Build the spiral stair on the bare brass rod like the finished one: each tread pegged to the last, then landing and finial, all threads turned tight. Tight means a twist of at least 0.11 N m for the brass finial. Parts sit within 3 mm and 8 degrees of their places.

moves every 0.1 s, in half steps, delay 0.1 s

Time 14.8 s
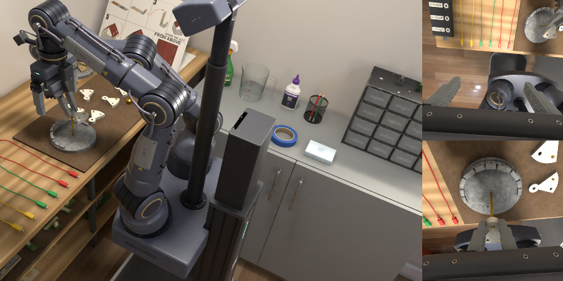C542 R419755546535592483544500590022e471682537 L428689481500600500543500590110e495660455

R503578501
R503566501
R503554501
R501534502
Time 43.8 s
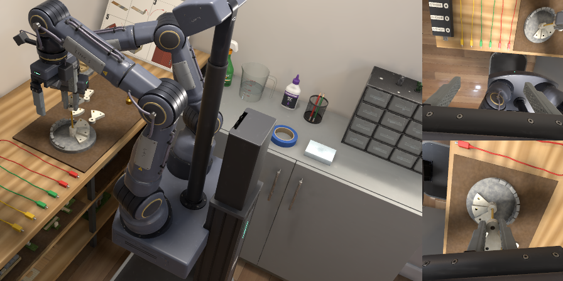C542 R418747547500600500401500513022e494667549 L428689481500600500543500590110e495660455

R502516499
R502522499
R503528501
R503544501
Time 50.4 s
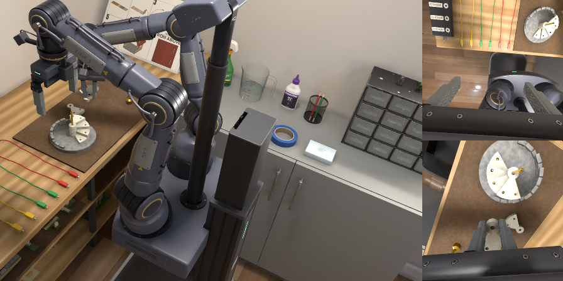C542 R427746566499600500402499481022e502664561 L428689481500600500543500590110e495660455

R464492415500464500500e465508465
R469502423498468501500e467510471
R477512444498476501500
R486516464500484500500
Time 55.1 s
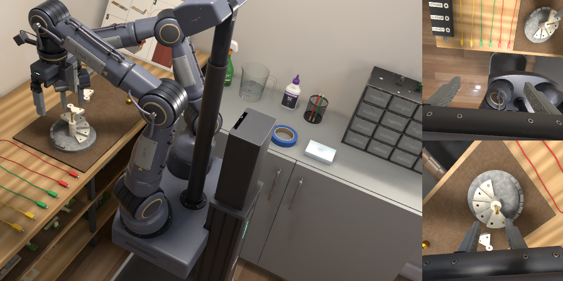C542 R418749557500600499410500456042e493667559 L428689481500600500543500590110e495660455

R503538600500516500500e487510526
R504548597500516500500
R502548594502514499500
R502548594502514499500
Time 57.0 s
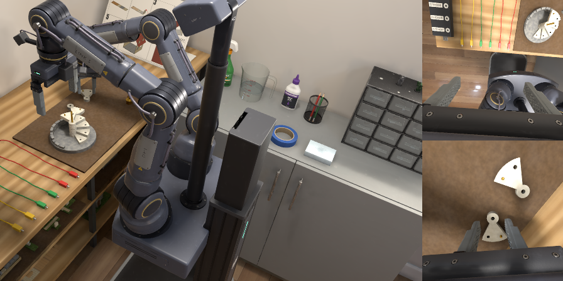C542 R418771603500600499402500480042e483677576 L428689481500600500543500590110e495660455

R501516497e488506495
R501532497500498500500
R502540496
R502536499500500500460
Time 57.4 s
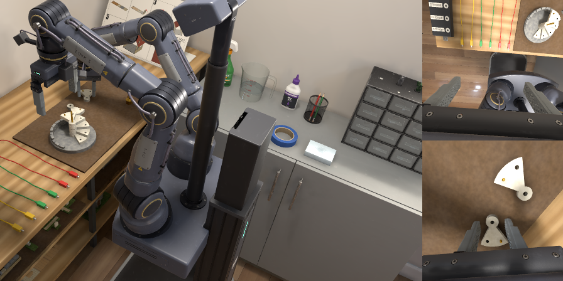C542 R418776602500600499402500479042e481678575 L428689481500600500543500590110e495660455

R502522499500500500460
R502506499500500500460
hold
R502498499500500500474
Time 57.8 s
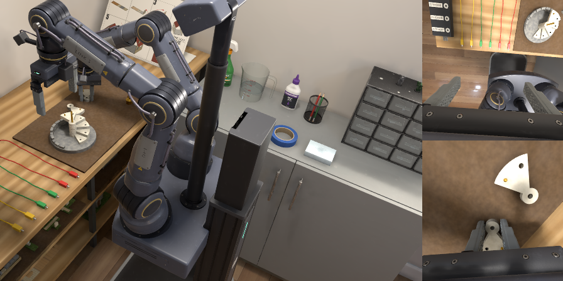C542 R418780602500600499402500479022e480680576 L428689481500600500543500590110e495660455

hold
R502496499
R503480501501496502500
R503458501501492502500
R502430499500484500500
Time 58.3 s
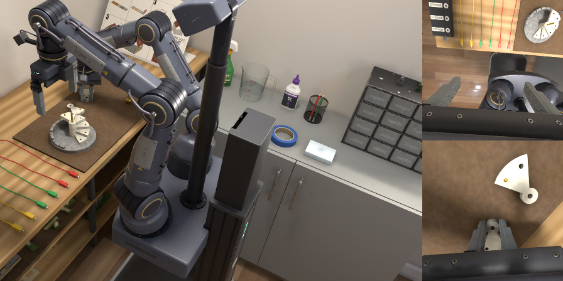C542 R419777602500600500403500477022e482678576 L428689481500600500543500590110e495660455

R499410498500476500500
R500398496500470500500
R502398487500468500500e529480490
R502404464500462500500
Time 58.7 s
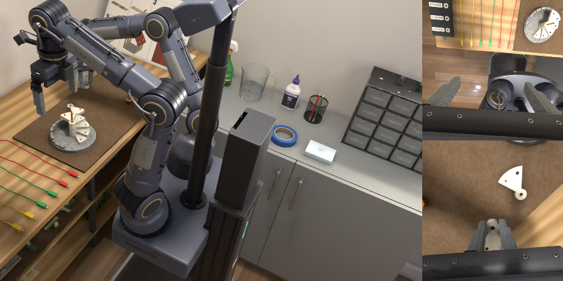C542 R418759602500600500408500460022e489673575 L428689481500600500543500590110e495660455

R501420439500460500500
R501446416502460499500
R502472401502464499500
R502490392500466500500
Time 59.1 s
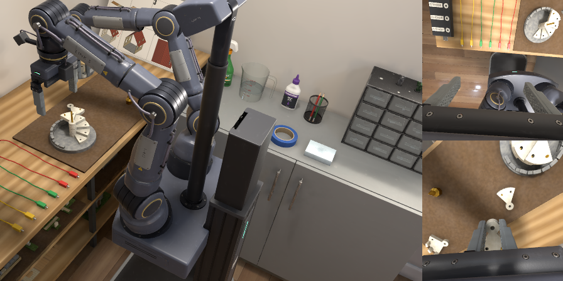C542 R418744588500600500423500436022e494669570 L428689481500600500543500590110e495660455

R503496391498468501500
R503500394498470501500
R503500394500470500500e497494467
R502502397500470500500e493496465
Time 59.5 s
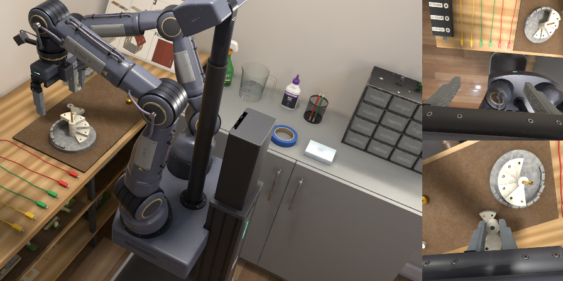C542 R418744565500600500440500420022e495668565 L428689481500600500543500590110e495660455

R503504406500472500500
R503510433500480500500
R501516455499486498500
R502512480497492499500
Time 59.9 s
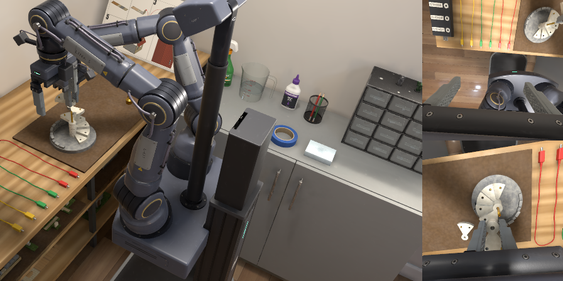C542 R418746548500600500455500411022e493668560 L428689481500600500543500590110e495660455

hold
R503498501
hold
R502500499
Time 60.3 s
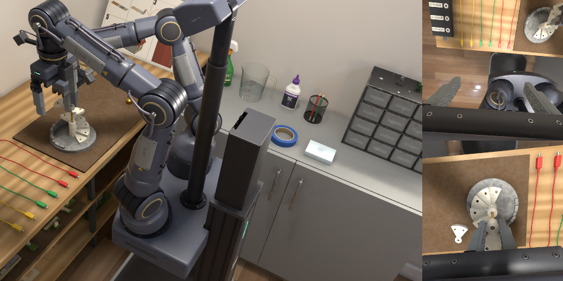C542 R418747547500600499457499410022e493668560 L428689481500600500543500590110e495660455

R502508499
R503516501501498502500
R503524501
R502530499
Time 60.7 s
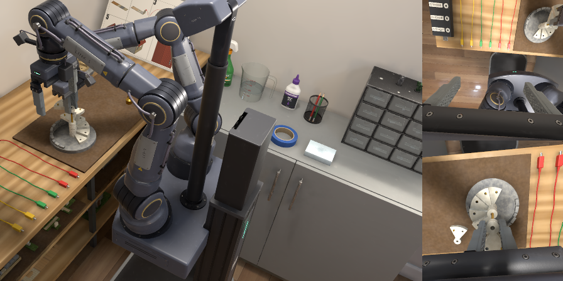C542 R418750546500600500458500409022e492668560 L428689481500600500543500590110e495660455

R500542500
R501548502500502500500
R501538502
R501522502
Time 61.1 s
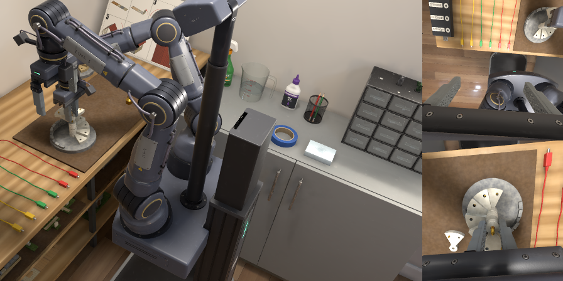C542 R418759546500600500457500410022e489670560 L428689481500600500543500590110e495660455

R501514502
R501512502
hold
R500502500
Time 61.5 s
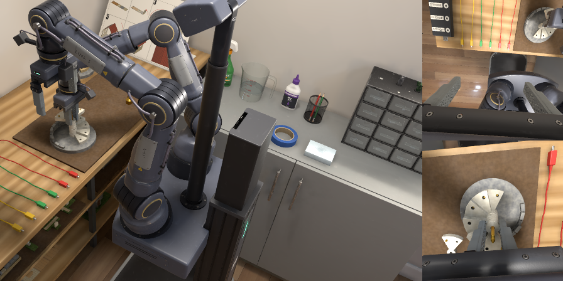C542 R418761546500600499457500410022e488670560 L428689481500600500543500590110e495660455

hold
hold
R502498499
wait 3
R503498501500500500512
hold
hold
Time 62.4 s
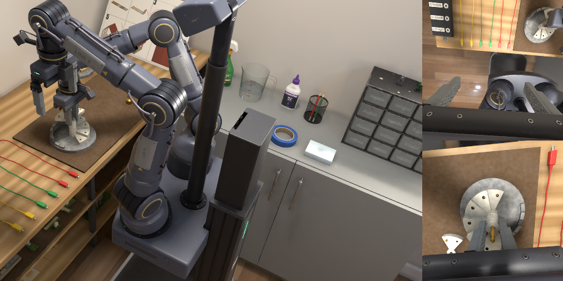C542 R418761546500600500457500410022e488670560 L428689481500600500543500590110e495660455

hold
R502500499
hold
R502492499500500500508
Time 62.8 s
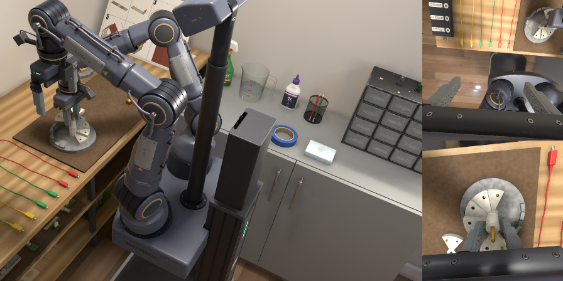C542 R418761546500600500457500410034e488670560 L428689481500600500543500590110e495660455

R501476502
R499454505
R497436515500502500500
R492438535500506500500
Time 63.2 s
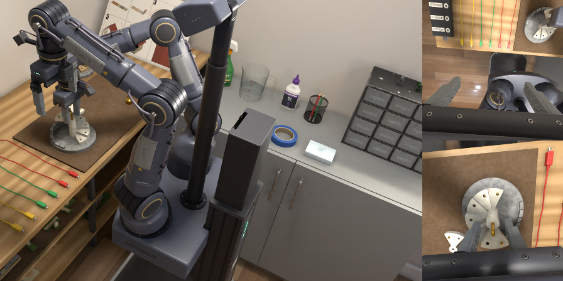C542 R418755547500600500457500410042e491669561 L428689481500600500543500590110e495660455

R485470565500512500500
R476508586500516500500
R476540586500516500500
R477556583500518500500
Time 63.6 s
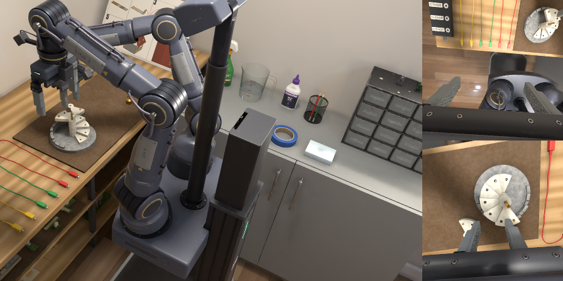C542 R414751561500600499449500414042e488671566 L428689481500600500543500590110e495660455

R479560579500518500500
R478558578501516502500e463528517
R480558577501516502500
R482550564501514502500
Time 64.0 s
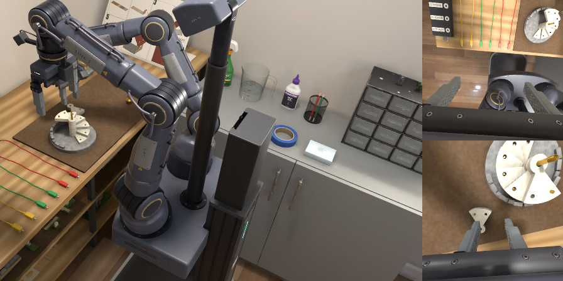C542 R409764578500600499439500421042e480677570 L428689481500600500543500590110e495660455

R489538548500512500500
R493522532500508500500
R496510514
hold
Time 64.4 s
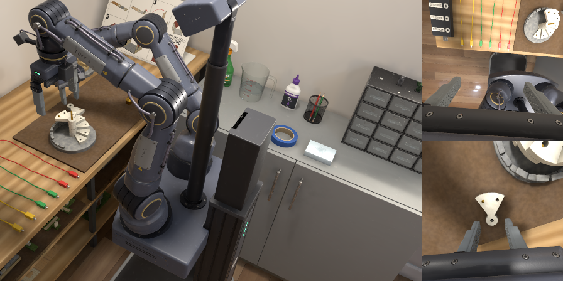C542 R406771588500600499433500426042e477681573 L428689481500600500543500590110e495660455

hold
hold
R502514499
R503530498
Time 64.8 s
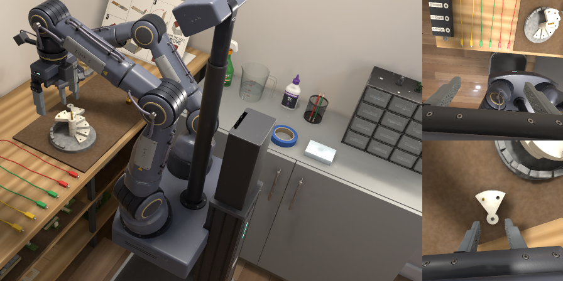C542 R406771588500600499433500426042e476681573 L428689481500600500543500590110e495660455

R503538498
R502534499501500502460
R502522499501500502460
R502508499500500500460
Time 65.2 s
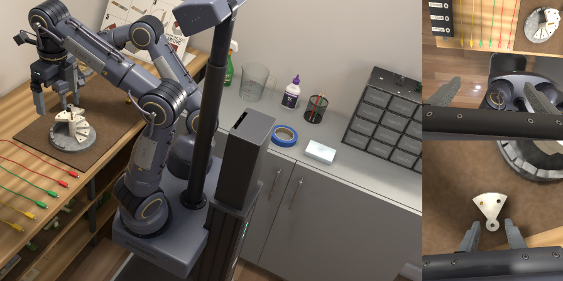C542 R406779587500600500433500425042e474683574 L428689481500600500543500590110e495660455

hold
hold
R503496501500500500472
hold
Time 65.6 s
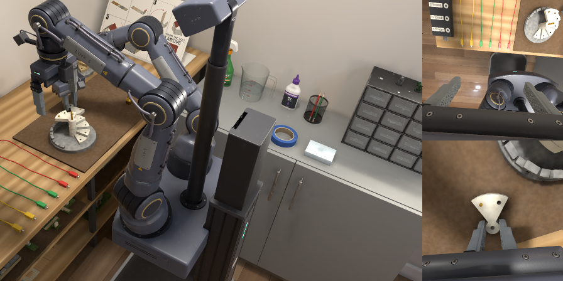C542 R406780587500600500433500425022e474684574 L428689481500600500543500590110e495660455

hold
R502496499
R502482499500508500500
R500464500500518500500
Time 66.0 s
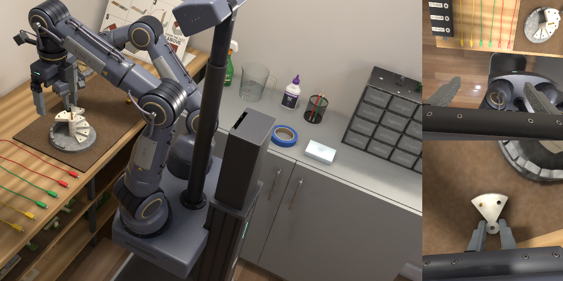C542 R406778587500600500432500427022e475683574 L428689481500600500543500590110e495660455

R502442499500536500500
R502428499500554500500
R502418499502566499500
R502416496502570499500
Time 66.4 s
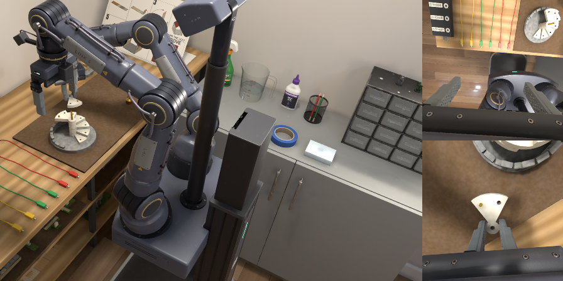C542 R406764587500600500411500455022e478679570 L428689481500600500543500590110e495660455

R504420491500572500500e514480469
R506430483500572500500
R509440472500572500500
R514452461500572500500
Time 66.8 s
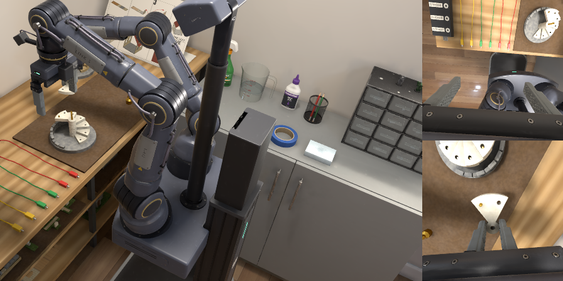C542 R407749584500600500400500506022e482675564 L428689481500600500543500590110e495660455

R517464450500572500500
R520476439500572500500
R523486429500572500500
R526494422499572498500e524484446
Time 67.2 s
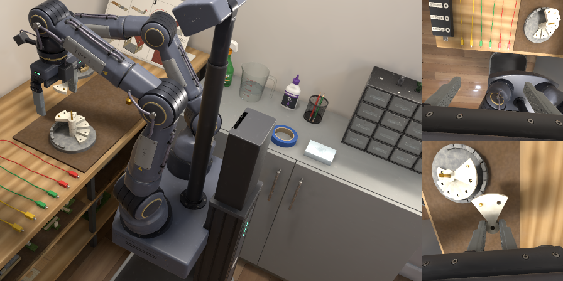C542 R411744571500600500417500556022e487670556 L428689481500600500543500590110e495660455

R527498419499572498500
R526500418500572500500
R526502422500568500500
R522506431500562500500
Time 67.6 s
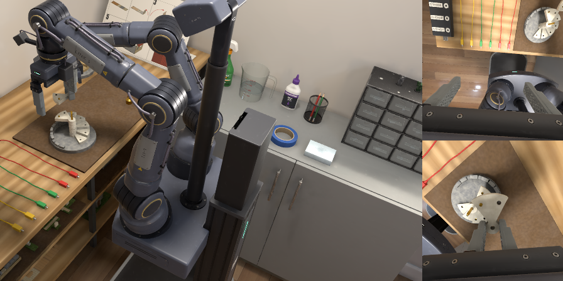C542 R416744554500600500456500590022e492668545 L428689481500600500543500590110e495660455

R517512450500550500500
R513514467500536500500
R507510484498518501500
hold
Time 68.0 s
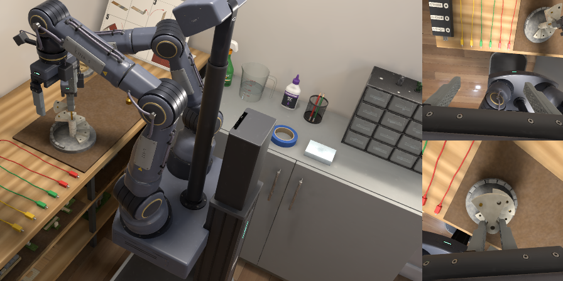C542 R418747547500600500482500598022e494667539 L428689481500600500543500590110e495660455

hold
R503498501500500500500
hold
R502506499
R502514499500502500500
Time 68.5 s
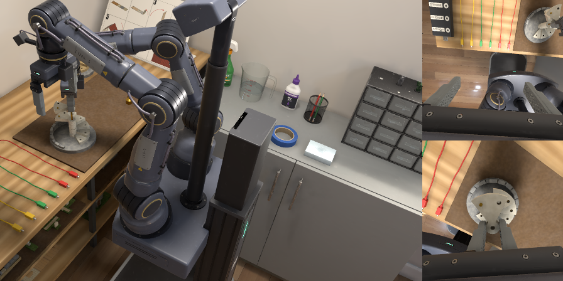C542 R418747546500600500482500598022e493667539 L428689481500600500543500590110e495660455

R502522499
R500524500e491504489
R503530501e491506489
R503534501
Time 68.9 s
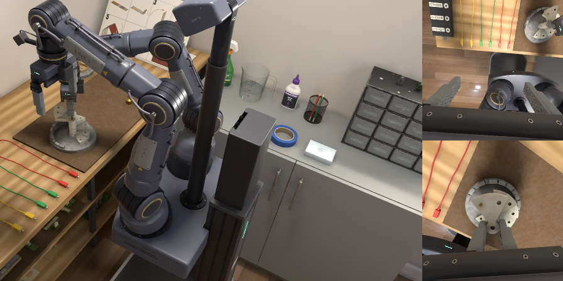C542 R418753546500600500483500599022e492668538 L428689481500600500543500590110e495660455

R502528499
R500516500
R500512500501502502500
R503510501
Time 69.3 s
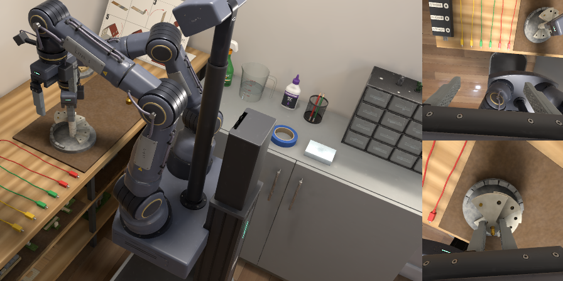C542 R418758546500600500483500599022e490669537 L428689481500600500543500590110e495660455

R503506501500500500500
hold
hold
R503498501
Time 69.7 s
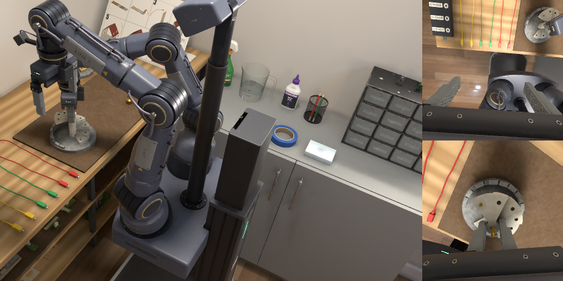C542 R418758546500600500483500599022e490669537 L428689481500600500543500590110e495660455

hold
hold
hold
R503500501500500500512
hold
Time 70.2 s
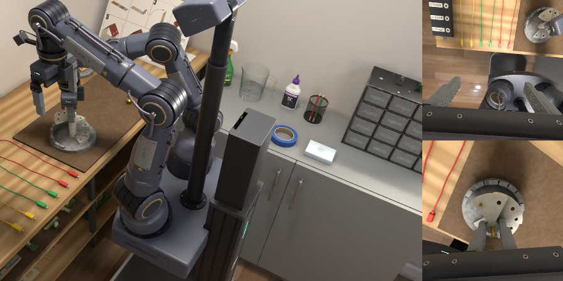C542 R418758546500600500483500599022e490669537 L428689481500600500543500590110e495660455

hold
hold
hold
hold
hold
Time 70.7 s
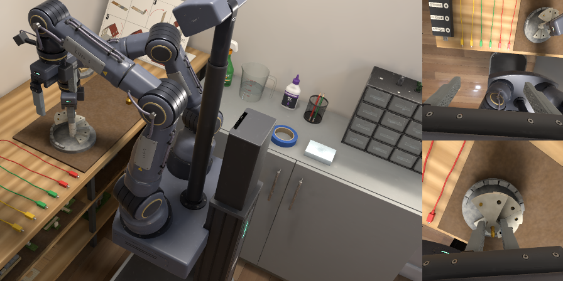C542 R418758546500600500483500599034e490669537 L428689481500600500543500590110e495660455

R502498499
R502490499500500500508
R503472501
R503454510501498502500
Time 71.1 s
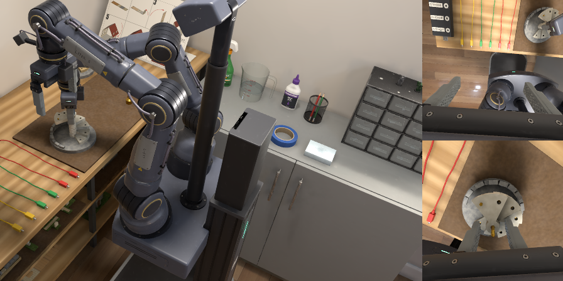C542 R418756546500600500483500599042e490669538 L428689481500600500543500590110e495660455

R508440533501496502500
R512446560500492500500
R517474588500488500500
R521502603500484500500
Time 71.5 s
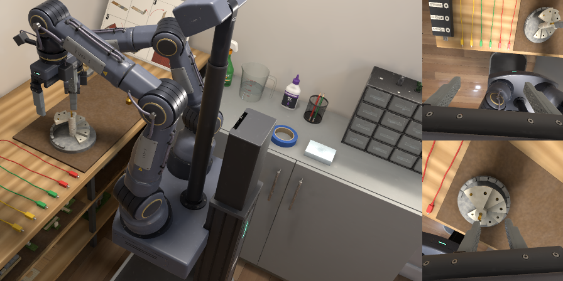C542 R420747558500600500478500598042e494666545 L428689481500600500543500590110e495660455

R521520603500484500500e498500543
R521526606500484500500e492504542
R520528604500484500500e489506544
R520528602500484500500
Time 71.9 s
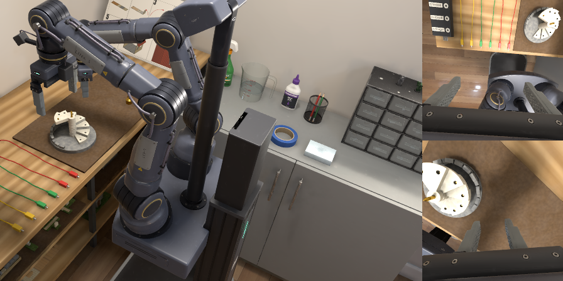C542 R424752581500600500466500594042e493667555 L428689481500600500543500590110e495660455

R520530602500484500500
R521530603502484499500
R519528603503484501500
R519530603501484502500
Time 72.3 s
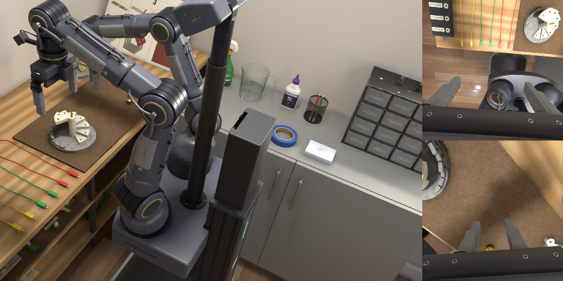C542 R428758602500600500455500589042e491670565 L428689481500600500543500590110e495660455

R520530604500484500500
R519530603500484500500e476528549
R520528604501484502500e476532549
R520528602501486502500
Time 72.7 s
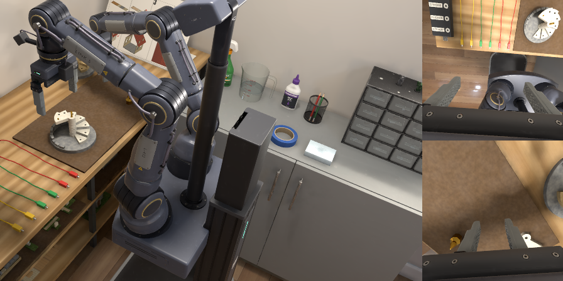C542 R432765624500600500445500584042e486676576 L428689481500600500543500590110e495660455

R519528600500486500500
R516524586502486499500
R513518566503490501500
R510510541501494502500
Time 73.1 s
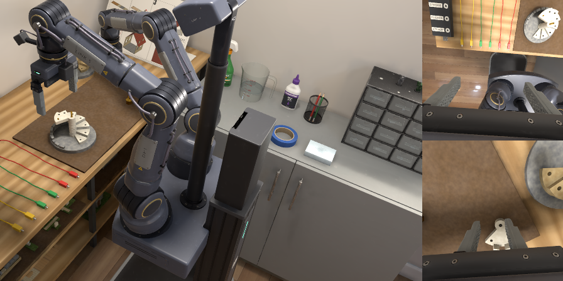C542 R435770641501600500438501578042e483682586 L428689481500600500543500590110e495660455

R506504518
hold
hold
hold
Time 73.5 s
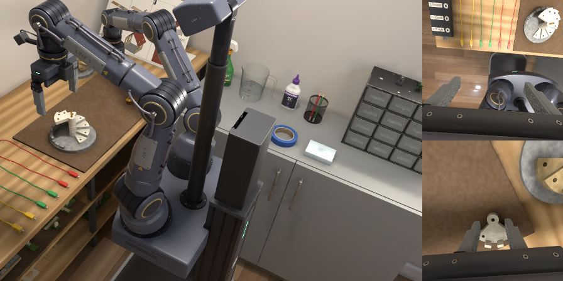C542 R436771645500600500437500577042e483684589 L428689481500600500543500590110e495660455

R499514498
R499532498
R501540497
R502534499500498500460
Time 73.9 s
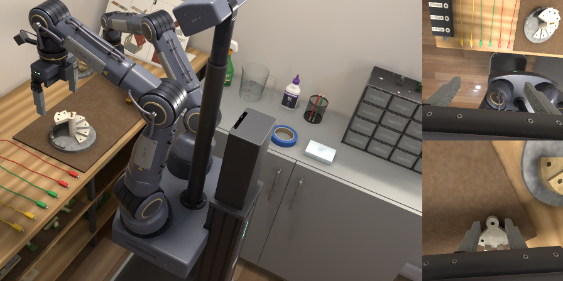C542 R436776645500600500437500577042e482686590 L428689481500600500543500590110e495660455

R502522499500498500460
R502506499500500500460
R501498497
R501498497500500500464
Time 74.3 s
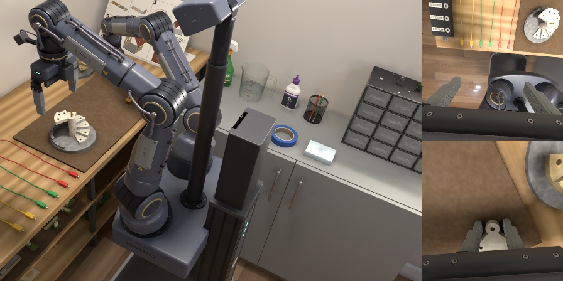C542 R436779645500600500436500577024e481687591 L428689481500600500543500590110e495660455

hold
R502494499501502502500
R502480499501508502500
R502458499500514500500
